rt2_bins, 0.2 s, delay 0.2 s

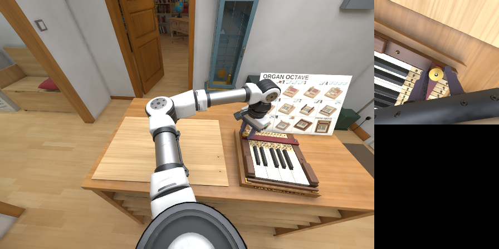R 677 -236 986, 1 0 -100, 82 58 1, 35. Base. Camera 251 6 1461, 70 5 -71, 7 -100 0

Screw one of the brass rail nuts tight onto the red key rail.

0 128 128 128 129 130 209 174 128 128 128
